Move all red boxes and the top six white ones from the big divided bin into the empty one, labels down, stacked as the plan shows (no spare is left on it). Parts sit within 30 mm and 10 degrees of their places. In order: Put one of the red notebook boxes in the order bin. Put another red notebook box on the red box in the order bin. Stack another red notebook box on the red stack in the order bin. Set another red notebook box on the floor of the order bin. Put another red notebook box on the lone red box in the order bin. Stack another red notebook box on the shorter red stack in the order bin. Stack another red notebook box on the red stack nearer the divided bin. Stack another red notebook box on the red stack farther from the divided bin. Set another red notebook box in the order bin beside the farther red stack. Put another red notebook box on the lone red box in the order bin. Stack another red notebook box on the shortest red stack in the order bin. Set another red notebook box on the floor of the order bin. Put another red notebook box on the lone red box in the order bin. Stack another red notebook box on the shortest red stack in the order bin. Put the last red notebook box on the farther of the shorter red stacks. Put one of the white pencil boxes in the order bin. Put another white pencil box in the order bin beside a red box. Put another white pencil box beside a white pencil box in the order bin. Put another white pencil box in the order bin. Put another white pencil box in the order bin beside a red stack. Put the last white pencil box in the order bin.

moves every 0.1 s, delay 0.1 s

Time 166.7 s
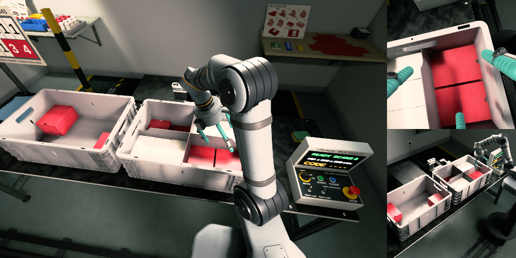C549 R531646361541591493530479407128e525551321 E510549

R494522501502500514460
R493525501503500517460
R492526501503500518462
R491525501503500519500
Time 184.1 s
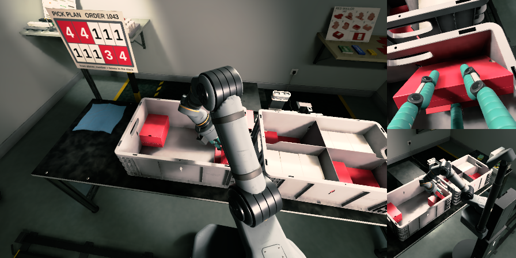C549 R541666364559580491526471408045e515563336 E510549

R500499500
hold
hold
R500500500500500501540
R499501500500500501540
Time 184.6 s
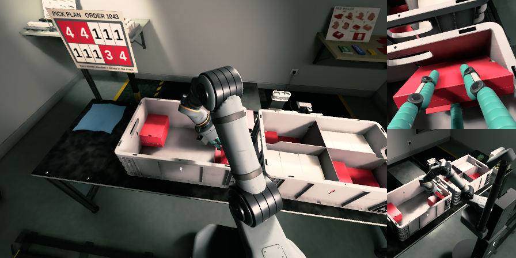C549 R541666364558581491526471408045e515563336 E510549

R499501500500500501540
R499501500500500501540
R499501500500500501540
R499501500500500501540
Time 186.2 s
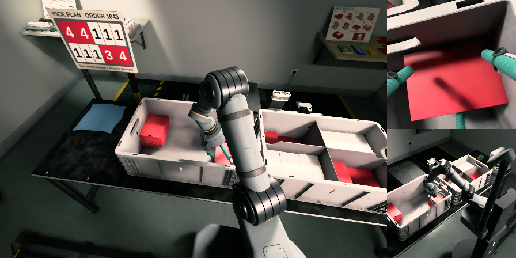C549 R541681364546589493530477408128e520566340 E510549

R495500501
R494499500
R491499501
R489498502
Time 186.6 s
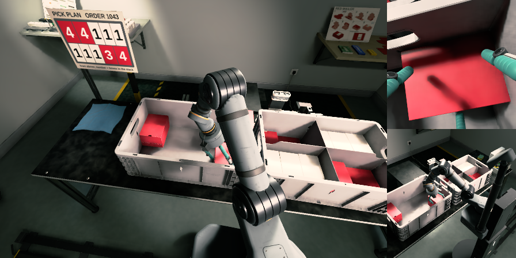C549 R539682364545589493530477408128e519567341 E510549

R487494502
R487488502
R489477504501500502500
R491467507501500504500
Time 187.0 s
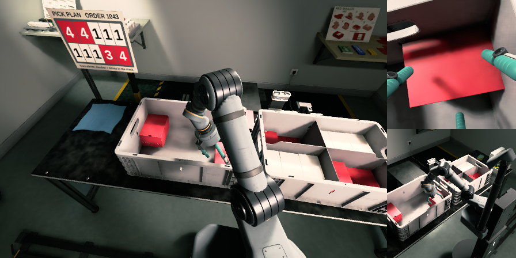C549 R534679365545589493530477408128e516566339 E510549

R491456509500500505500
R490450511501502505500
R490450510502508506500
R493456506504516507500
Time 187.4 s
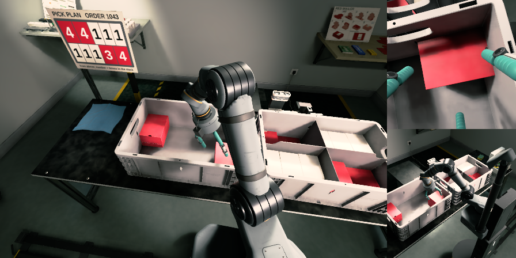C549 R529661369538592494531481407128e520557331 E510549

R500473502505525507500
R505490498506532506500
R507499496506535506500
R507500495507535506500
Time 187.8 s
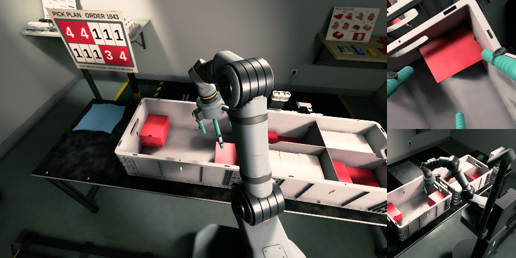C549 R528649370526596490500490400128e527553327 E510549

R508499494507535505500
R508499494506535505500
R507500495505534506500
R507500496505534506500
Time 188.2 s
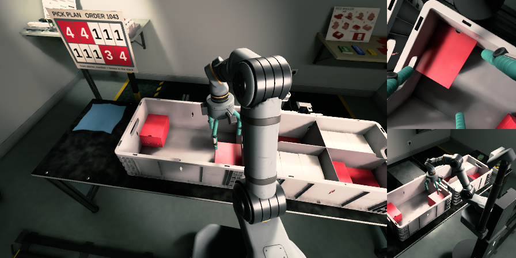C549 R531648368513599490449498414128e533550324 E510549

R507499495504535506500
R507499495503535506500
R507499495501535506500
R507500495500535505500
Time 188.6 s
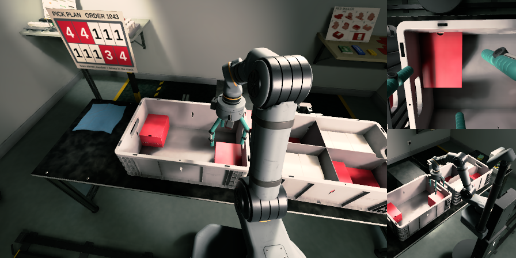C549 R534648366500600493413496451128e539548319 E510549

R507499496499534505500
R507499495498534506500
R507499495497535506500
R508500495496535506500
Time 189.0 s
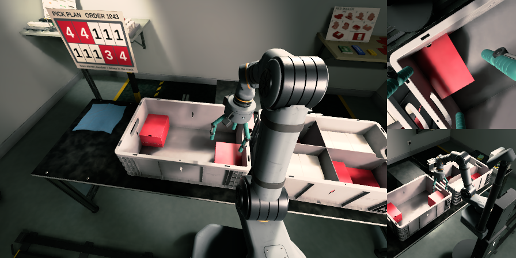C549 R537648364488599495401488501128e544547316 E510549

R507500495495534507500
R507499495494533507500
R507499495494534507500
R507499495494534507500
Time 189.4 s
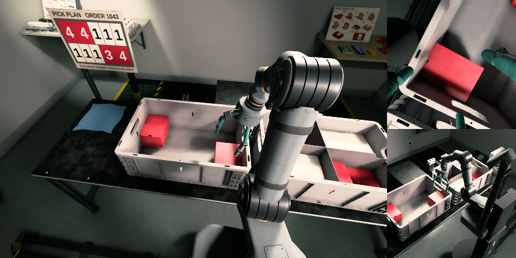C549 R540648361476597497417481552128e548546314 E510549

R507499495495533507500
R507499496495530507500
R505500497496525506500
R504500498497518504500
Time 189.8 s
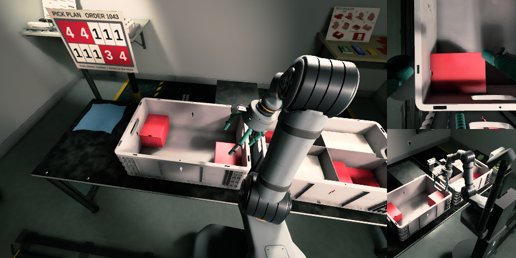C549 R543647360465594504454480587128e552545311 E510549

R502500499498509502500
hold
R500500500
hold
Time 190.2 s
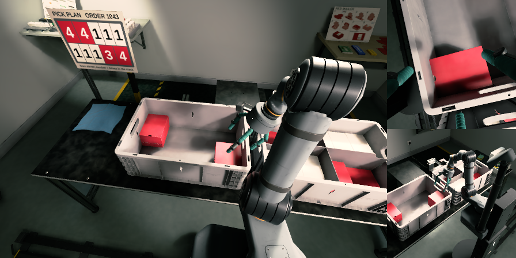C549 R544647359462592507471481594128e553545310 E510549

hold
B500496500
B500489500
B501481500
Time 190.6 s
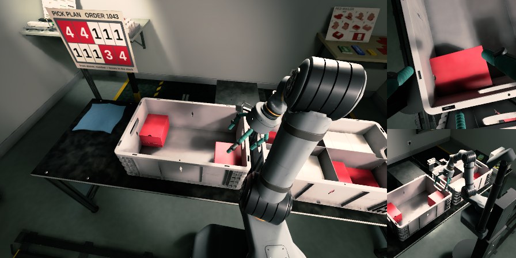C549 R544647359463593507470481594128e553545310 E510549

B501474500
B501466500
B501460500
B502454500
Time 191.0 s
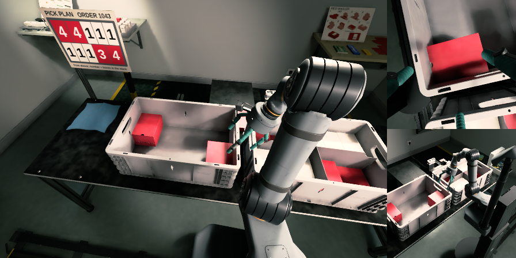C549 R544647359463593507470481593128e551545310 E510549

B502448500
B502442500
B502438499
B502435499
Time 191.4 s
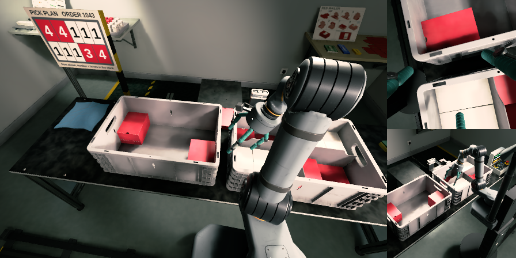C549 R544647359463593507470481593128e550545310 E510549

B503432500
B503430500
B502429500
B502428500
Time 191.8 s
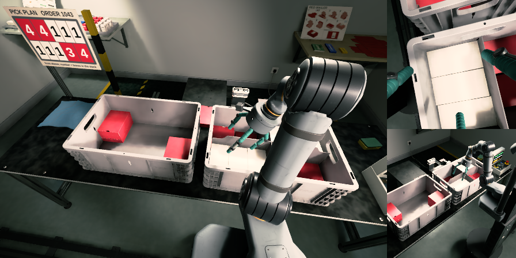C549 R544647359463593507470481594128e549545310 E510549

B503428500
B503429500
B502432500
B502435500
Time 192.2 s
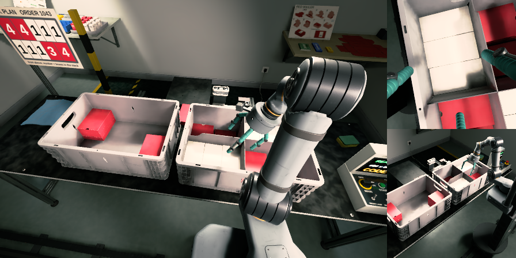C549 R544647359463592507470481594128e549545310 E510549

B503438499
B502442499
B502447500
B502453500
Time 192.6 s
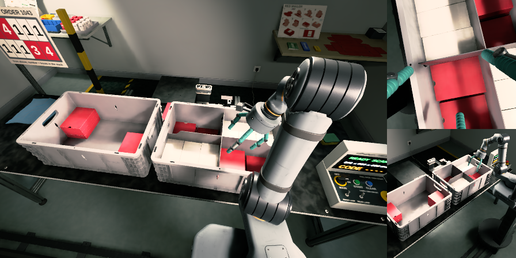C549 R544647359462592507470481594128e550545310 E510549

B501460500
B501467500
B501473500
B501480500
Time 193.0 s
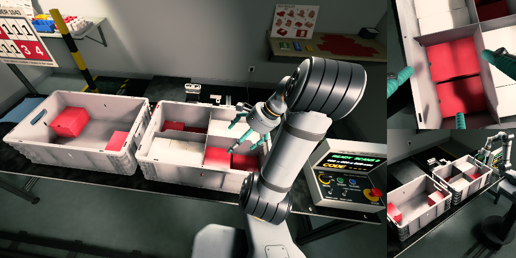C549 R544647359462592507470481593128e551545310 E510549

B501488500
hold
hold
hold
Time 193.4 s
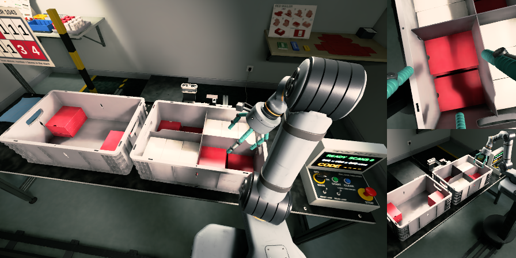C549 R544647359462592507470481593128e553545310 E510549

hold
hold
hold
hold
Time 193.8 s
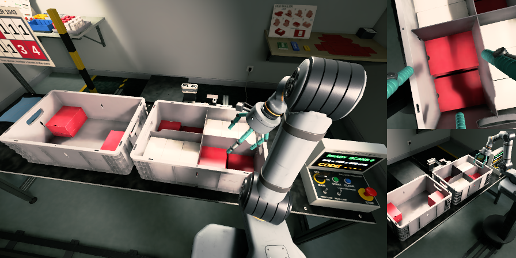C549 R544647359463593507470481593128e553545310 E510549

R503516500499500495460
R506533499498500490460
R506545499498500486460
R508550499498499483460
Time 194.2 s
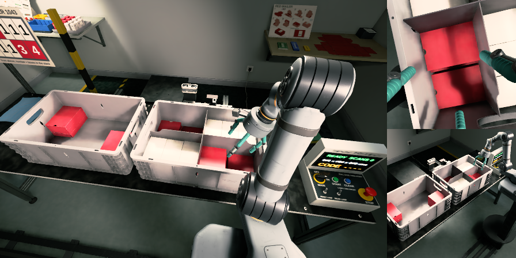C549 R546656359471596505468486594119e552546313 E510549

R509552498498499483460
R508551498498500484500
R505543499499500487500
R501535500500500491500
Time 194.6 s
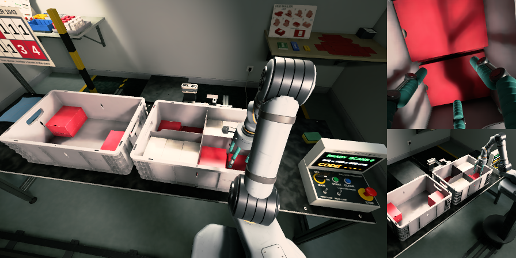C549 R549679358494600500466498594083e547553327 E510549

R499530500
R497527500500500498500
R495519501
R492512502
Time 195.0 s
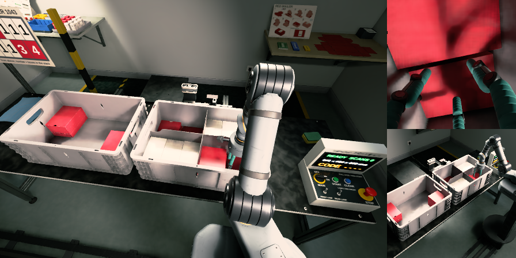C549 R549691358500600499466501594075e545562337 E510549

R490505502
R490502501
R492501501
hold
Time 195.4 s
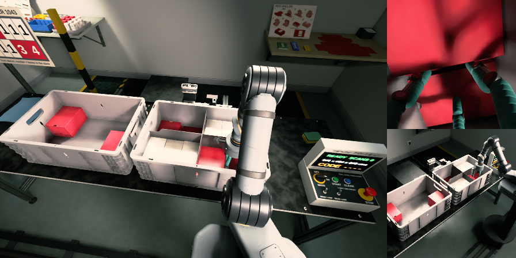C549 R545693359500600500466500594074e542564340 E510549

hold
R496499500500499502500
R496497500501499504500
R497496499501499505500
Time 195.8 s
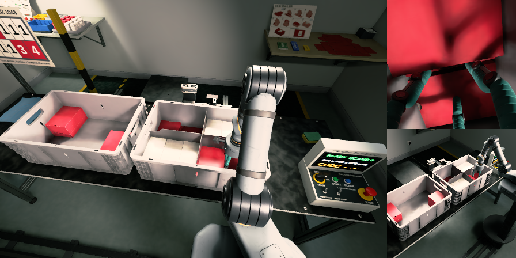C549 R545693359499600500466499594074e542564340 E510549

R497495499500500505500
R497494499500500506500
R497492499501499508500
R496488499502499511500
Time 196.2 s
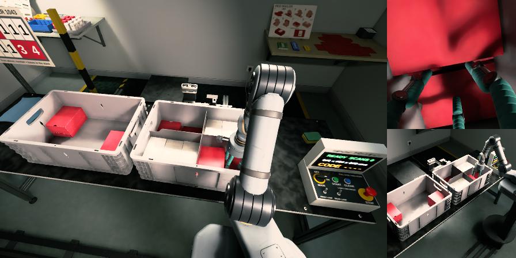C549 R545691359491600502466495594074e546563338 E510549

R494484499502500515500
R492482499502500517500
R489482500502500518500
R486483501503500518500
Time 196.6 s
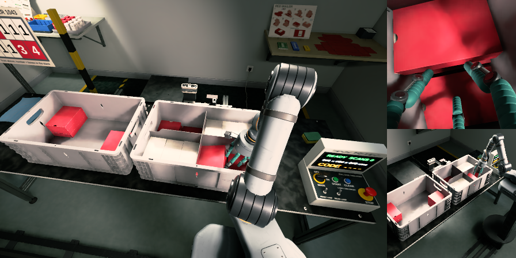C549 R544684359470595505468485594073e555561334 E510549

R484484502503500518497
R481485502503500517508
R479487503503500517500
R476489503502500518500
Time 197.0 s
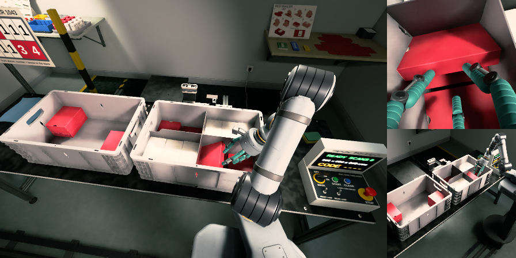C549 R539677360448585509473473593071e563561332 E510549

R474490503502500518500
R471493503502500517500
R472495503502499516500
R481494502502499513500
